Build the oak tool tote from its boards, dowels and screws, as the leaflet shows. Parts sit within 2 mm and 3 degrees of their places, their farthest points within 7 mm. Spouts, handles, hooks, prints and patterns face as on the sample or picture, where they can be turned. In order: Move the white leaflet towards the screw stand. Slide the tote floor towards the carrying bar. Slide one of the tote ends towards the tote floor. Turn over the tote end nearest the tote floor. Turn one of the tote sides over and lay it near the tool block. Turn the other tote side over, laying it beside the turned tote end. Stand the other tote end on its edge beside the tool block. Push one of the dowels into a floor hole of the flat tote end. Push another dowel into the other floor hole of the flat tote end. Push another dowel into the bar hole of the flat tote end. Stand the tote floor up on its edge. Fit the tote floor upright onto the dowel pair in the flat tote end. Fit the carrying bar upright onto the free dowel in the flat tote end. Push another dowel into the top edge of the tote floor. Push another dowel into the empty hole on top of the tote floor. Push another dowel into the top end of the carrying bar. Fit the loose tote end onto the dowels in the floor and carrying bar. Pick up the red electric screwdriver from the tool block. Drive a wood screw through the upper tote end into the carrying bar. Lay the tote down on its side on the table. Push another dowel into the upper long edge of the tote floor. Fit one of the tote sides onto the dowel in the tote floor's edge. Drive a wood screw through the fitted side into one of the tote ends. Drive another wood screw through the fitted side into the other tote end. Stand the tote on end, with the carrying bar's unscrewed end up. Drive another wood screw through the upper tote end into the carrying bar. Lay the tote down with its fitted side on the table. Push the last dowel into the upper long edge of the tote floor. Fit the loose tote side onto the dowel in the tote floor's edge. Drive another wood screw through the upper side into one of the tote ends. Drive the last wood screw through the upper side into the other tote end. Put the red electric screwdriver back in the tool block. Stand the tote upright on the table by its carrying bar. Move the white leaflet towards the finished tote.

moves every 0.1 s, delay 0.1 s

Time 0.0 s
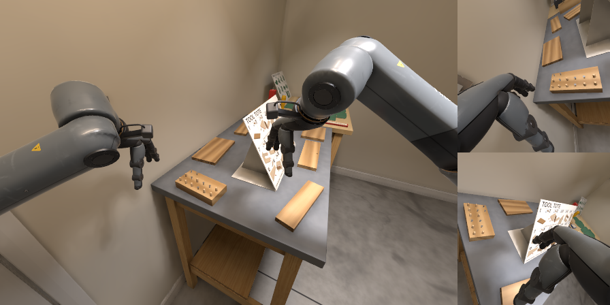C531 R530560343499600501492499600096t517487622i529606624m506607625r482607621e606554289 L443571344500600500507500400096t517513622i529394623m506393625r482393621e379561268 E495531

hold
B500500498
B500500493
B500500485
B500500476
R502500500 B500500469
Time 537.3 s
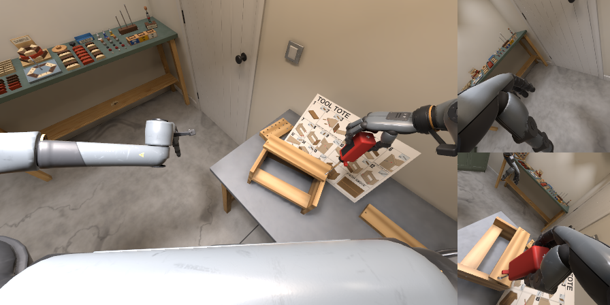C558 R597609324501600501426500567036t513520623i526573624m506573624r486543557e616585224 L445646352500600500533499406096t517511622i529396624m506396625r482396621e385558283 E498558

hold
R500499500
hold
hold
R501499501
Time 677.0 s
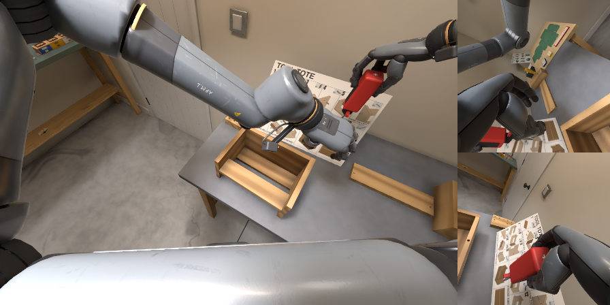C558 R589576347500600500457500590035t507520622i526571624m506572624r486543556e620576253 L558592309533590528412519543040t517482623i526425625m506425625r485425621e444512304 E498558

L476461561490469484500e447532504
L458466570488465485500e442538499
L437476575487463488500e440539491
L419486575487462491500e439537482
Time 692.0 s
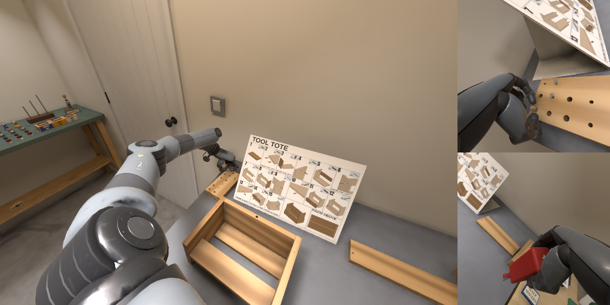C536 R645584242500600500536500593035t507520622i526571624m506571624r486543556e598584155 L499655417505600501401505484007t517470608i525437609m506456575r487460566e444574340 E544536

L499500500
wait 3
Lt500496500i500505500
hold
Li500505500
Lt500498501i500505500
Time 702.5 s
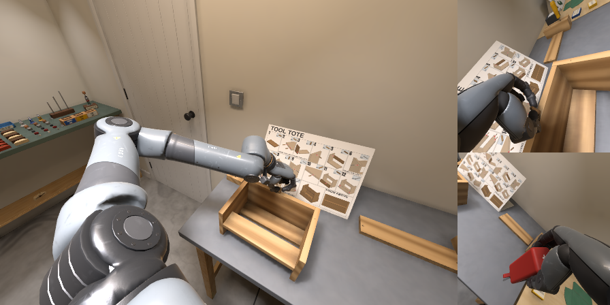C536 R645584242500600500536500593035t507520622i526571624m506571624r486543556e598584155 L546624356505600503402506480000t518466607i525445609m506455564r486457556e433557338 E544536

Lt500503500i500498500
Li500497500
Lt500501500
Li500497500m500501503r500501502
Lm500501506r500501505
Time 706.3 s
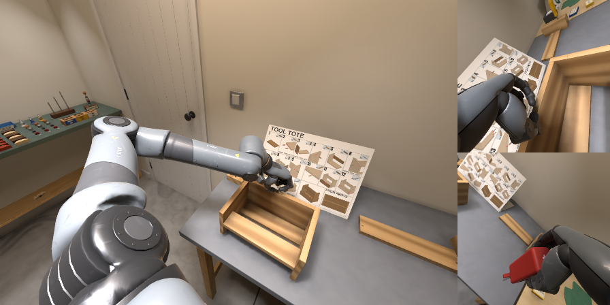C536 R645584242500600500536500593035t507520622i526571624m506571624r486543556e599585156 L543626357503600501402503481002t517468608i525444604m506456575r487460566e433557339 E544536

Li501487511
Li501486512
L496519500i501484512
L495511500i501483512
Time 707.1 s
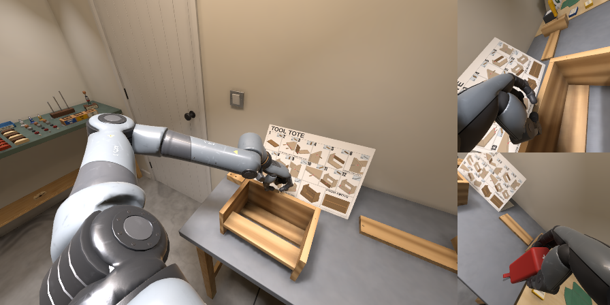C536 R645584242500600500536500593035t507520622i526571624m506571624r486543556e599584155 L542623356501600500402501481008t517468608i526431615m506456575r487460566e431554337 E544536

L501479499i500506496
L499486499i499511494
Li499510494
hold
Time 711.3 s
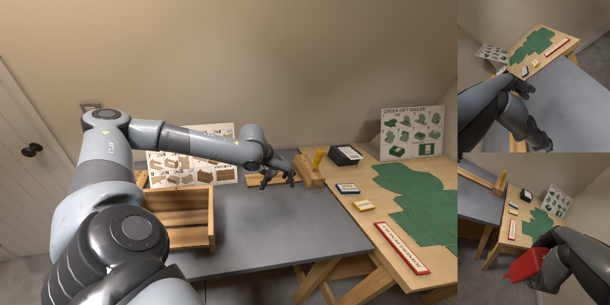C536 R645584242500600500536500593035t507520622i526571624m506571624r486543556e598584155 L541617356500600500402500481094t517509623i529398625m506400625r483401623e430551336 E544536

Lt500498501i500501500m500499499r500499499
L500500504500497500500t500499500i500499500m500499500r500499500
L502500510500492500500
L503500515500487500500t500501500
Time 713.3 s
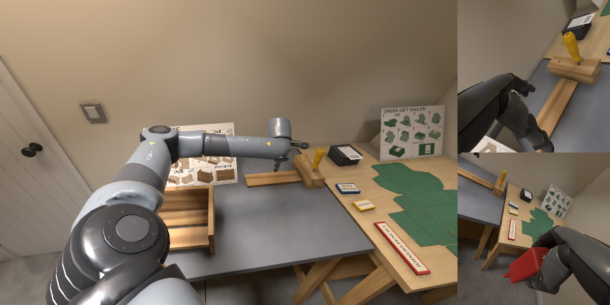C536 R645584242500600500536500593035t507520622i526571624m506571624r486543556e598584155 L551618393500600500469500405096t517512622i529396624m506394625r482394621e455566344 E544536

L505537521500482500500
L505544520501483500500
L505546520501483500500
L504541517501486500500
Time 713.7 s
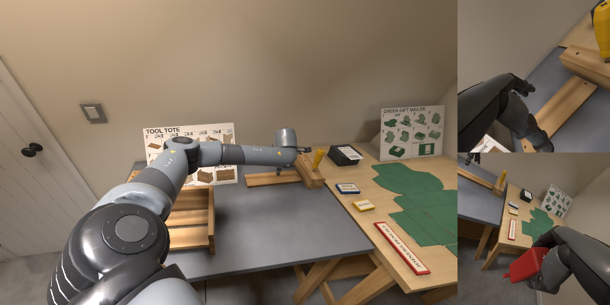C536 R645584242500600500536500593035t507520622i526571624m506571624r486543556e598584155 L554633402500600499495499400096t517512622i529396624m506394625r482394621e468575343 E544536

L503531512501489500500
L501518507501493500500
L500507503
L499501501
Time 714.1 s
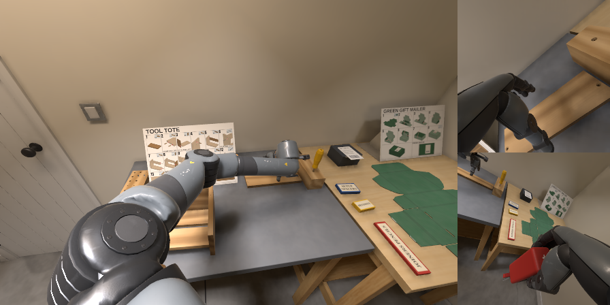C536 R645584242500600500536500593035t507520622i526571624m506571624r486543556e598584155 L555647408499600500512500401096t517512622i529396624m506394625r482394621e480581339 E544536

hold
hold
hold
L501511499500500499500
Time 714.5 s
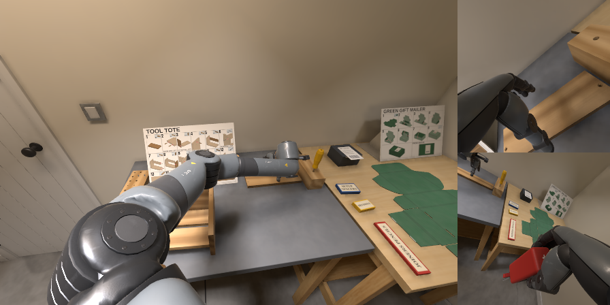C536 R645584242500600500536500593035t507520622i526571624m506571624r486543556e598584155 L556647408500600500512500401096t517512622i529396624m506394625r482394621e480582339 E544536

L501521499e506506496
L501523499
L500517500
L500516499
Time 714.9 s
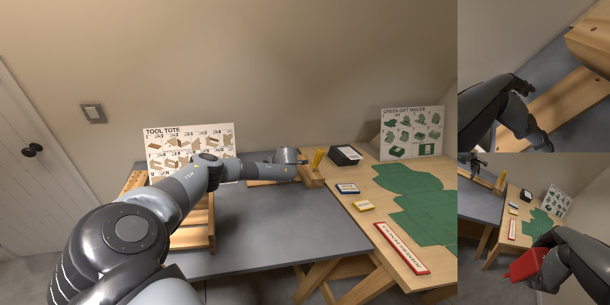C536 R645584242500600500536500593035t507520622i526571624m506571624r486543556e598584155 L556654408500600500512500401096t517512622i529396624m506394625r482394621e482584337 E544536

Rt509541486 L499513500
L499508500
hold
L500500500
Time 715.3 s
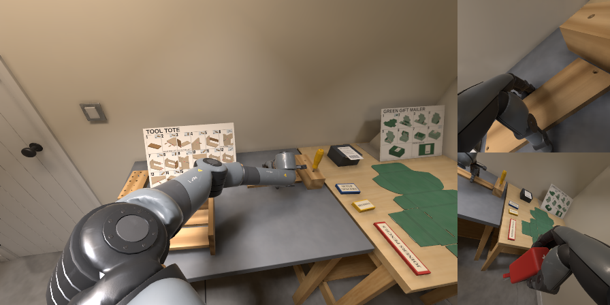C536 R645585242500600500536500593035t507520622i526571624m506571624r486543556e598585155 L556659408500600500512500401096t517512622i529396624m506394625r482394621e484586336 E544536

hold
Lt500495502i500502501m500503500r500502500
Lt500489502i499508501m500508500r501508500
Lt500487501i499511500m500512500r501511500
Lt500488500i499511500m500512500r501511500
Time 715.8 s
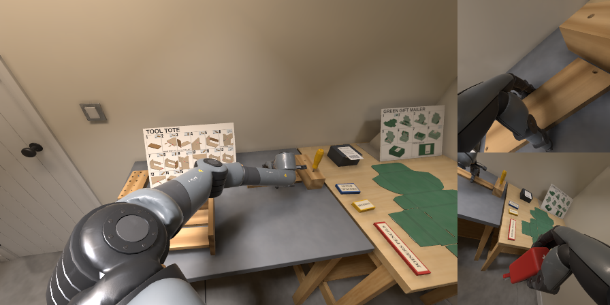C536 R645585242500600500536500593035t507520622i526571624m506571624r486543556e598585155 L556659408500600500512500401087t517504624i528402625m506399625r483399621e484586336 E544536

Lt500491499i500496499m500512500r501511500
Lt500496500i500503500m500501500r500506500
Lt500480501i499511501m500503500r500502500
Lt501466499i498521501m500507500r500504500
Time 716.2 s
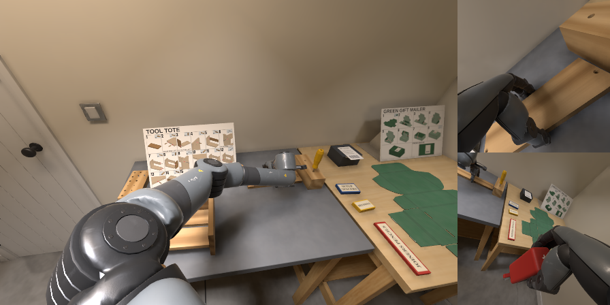C536 R645585242500600500536500593035t507520622i526571624m506571624r486543556e598585155 L556660408500600500512500401077t518500623i528406625m506406625r483407621e484586336 E544536

Lt501461497i499520501m500510500r500505500
Lt502461495i498522499m500512499
Lt502462495i498523499
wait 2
L499495500
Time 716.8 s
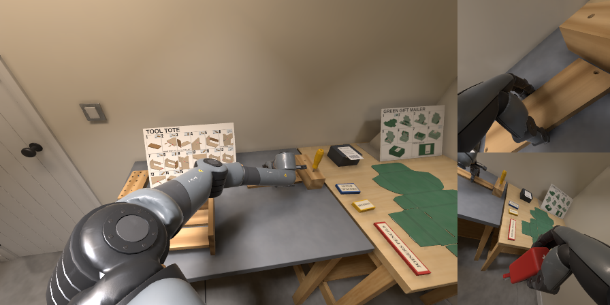C536 R645585242500600500536500593035t507520622i526571624m506571624r486543556e598584155 L556659408500600500512500401074t516497624i528407625m506407624r483406621e484586336 E544536

L499490500
L499482500
L500476500
L500474499
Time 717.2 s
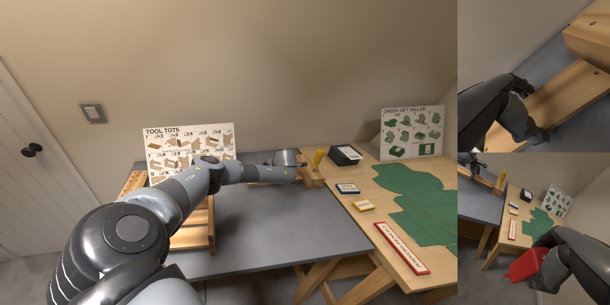C536 R645585242499600500536500593035t507520622i526571624m506571624r486543556e598584154 L556655408500600500512500401074t516497624i528407625m506407624r483406621e483585337 E544536

L500475500
L500485500
hold
L500499499
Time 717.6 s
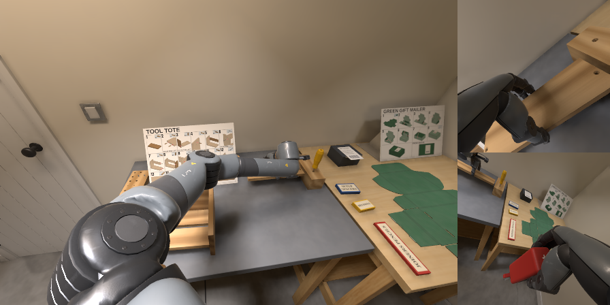C536 R645585242500600500536500593035t507520622i526571624m506571624r486543556e598584155 L556647408500600500512500401074t516497624i528407625m506407624r483406621e480582339 E544536

Lt504462495
L499496499
L499485499e496491504
L499472500e493486506
L499459500e492483507
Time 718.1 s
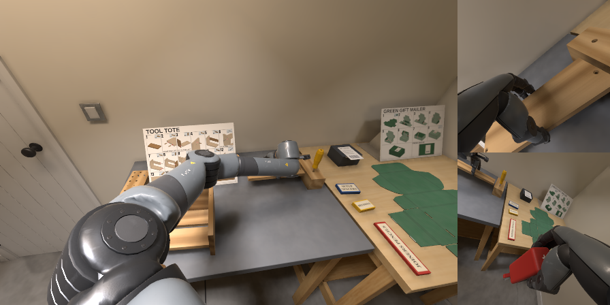C536 R645585242500600500536500593035t507520622i526571624m506571624r486543556e598584154 L556645408500600500512500401074t517497624i528407625m506407624r483407621e479581339 E544536

L500453499e493481507
L500449500e494480506
L499449500499500500500e496481505
L499449500e497479504
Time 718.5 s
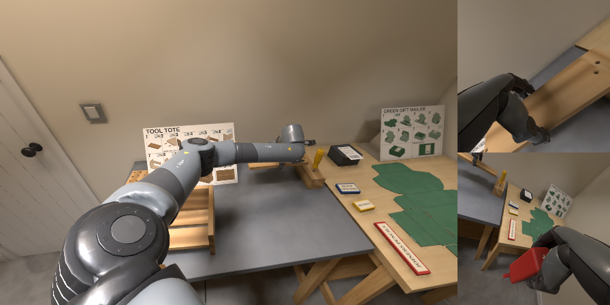C536 R645584242499600500536500593035t507520622i526571624m506571624r486543556e598584155 L556626408500600500512500401074t517497624i528407625m506407624r483407621e476573342 E544536

L500449500e499479503
L500448500e501480502
L500449499e502481501
L499450499e503480501
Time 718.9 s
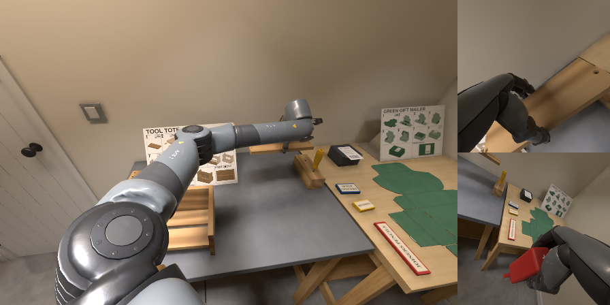C536 R645584242500600500536500593035t507520622i526571624m506571624r486543556e598584154 L556605408500600500512500401074t517497624i528407625m506407624r483407621e476564344 E544536

L499453499e504480500
L499461500e505482500
L499472500
L499485500
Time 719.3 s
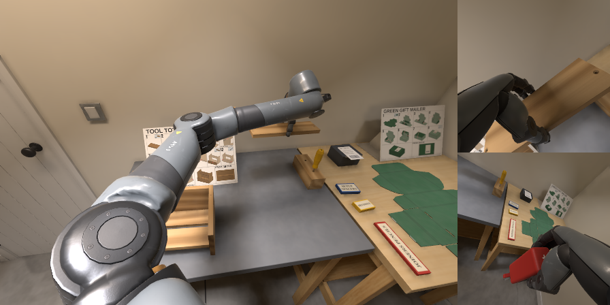C536 R645584242500600500536500593035t507520622i526571624m506571624r486543556e598584155 L556586408500600500512500401074t517497624i528407625m506407624r483407621e478556344 E544536

L500494499
hold
hold
B500500501
B500500505
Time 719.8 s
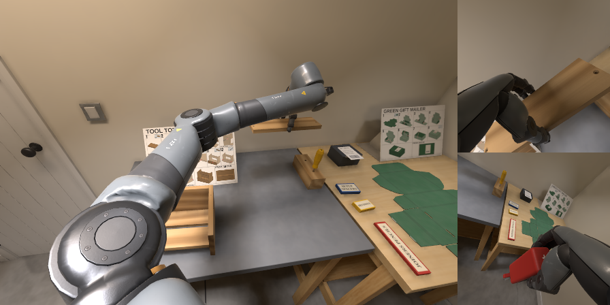C536 R645584242500600500536500593035t507520622i526571624m506571624r486543556e598584154 L556582408500600500512500401074t517497624i528407625m506407624r483407621e478554344 E544536

B500500515
B500500527
R498498501 L497499501 B500500539
L496499502 B500500547
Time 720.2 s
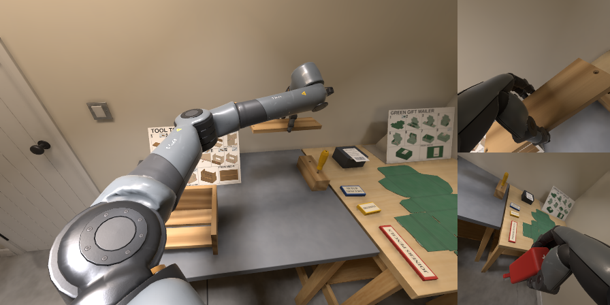C536 R645585242499600500536500593035t507520622i526571624m506571624r486543556e598585155 L556582408500600500512500401074t517497624i528407625m506407624r483407621e478555344 E544536

R498498502 L496499502 B500500555
B500500563
R499498500 B500500569
L498498499 B500500574
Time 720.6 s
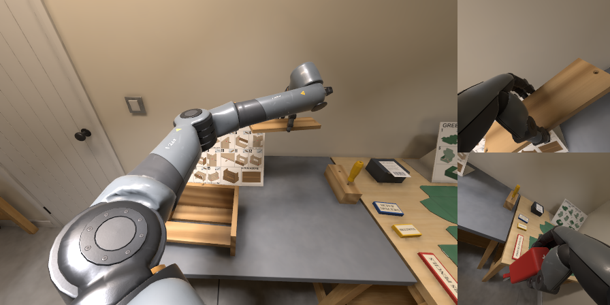C536 R645585242499600500535500593035t507520622i526571624m506571624r486543556e598584155 L556582408500600500512500401074t517497624i528407625m506407624r483407621e478555344 E544536

B500500578
R498498500 B500500581
B500500582
B500500582
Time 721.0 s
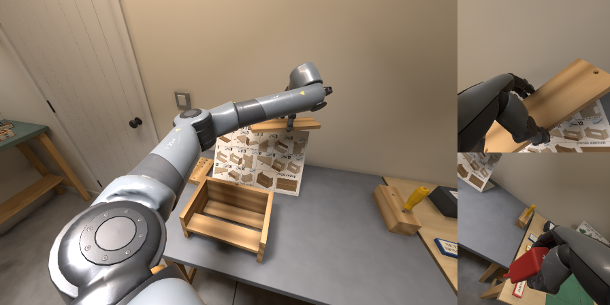C536 R645584242499600500535500593035t507520622i526571624m506571624r486543556e598584155 L555582408500600500512500401074t517497624i528407625m506407624r483407621e477555344 E544536

R499498499 B500500580
B500500576
B500500571
B500500565
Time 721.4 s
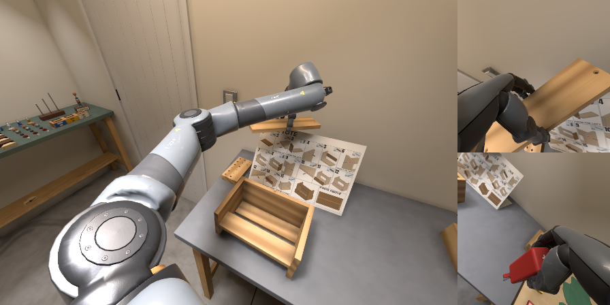C536 R645584242499600500535500593035t507520622i526571624m506571624r486543556e598584155 L555582408500600500512500401074t517497624i528407625m506407624r483407621e478555344 E544536

B500500557
B500500548
R500499497 L501498498 B500500538
B500500529
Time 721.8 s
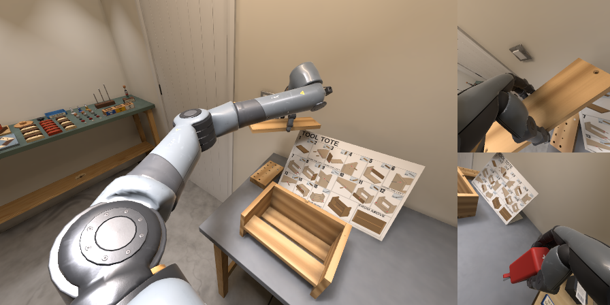C536 R645584242500600500536500593035t507520622i526571624m506571624r486543556e599584154 L555582408500600500512500401074t517497624i528407625m506407624r483407621e478555344 E544536

L501498498 B500500518
R500499498 L501498498 B500500508
L502498498t502462495i499522500r500506501
hold
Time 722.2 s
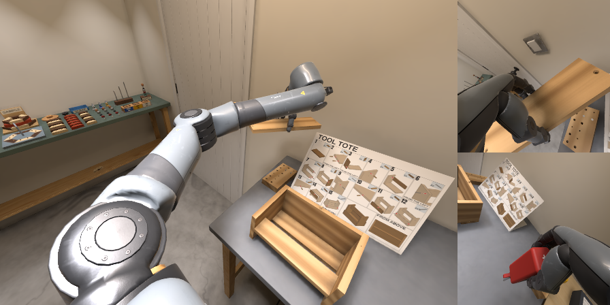C536 R645584242500600500536500593035t507520622i526571624m506571624r486543556e598584154 L556582408500600500512500401074t517497624i528407625m506407624r483407621e478555344 E544536

R500498498
hold
L498499500i499522499r500505500
hold
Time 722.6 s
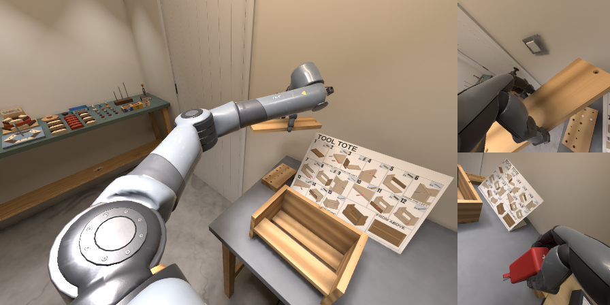C536 R645584242500600500536500593035t507520622i526571624m506571624r486543556e598584155 L556582408500600500512500401074t517497624i528407625m506407624r483407621e478555344 E544536

hold
hold
L502505486500505500500
L505512472500510500500
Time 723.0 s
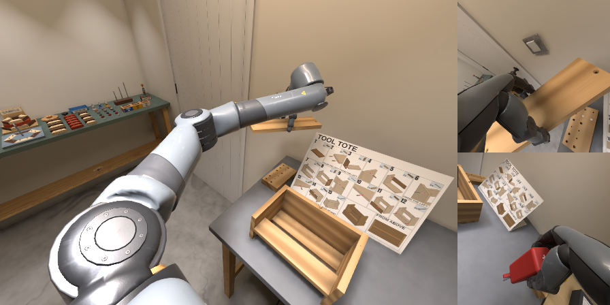C536 R645584242500600500536500593035t507520622i526571624m506571624r486543556e598584155 L556582408500600500512500401074t517497624i528407625m506407624r483407621e478555344 E544536

L507517462500514500500
L509520456500516500500
L510522453500517500500
L511522452500517500500e484508500
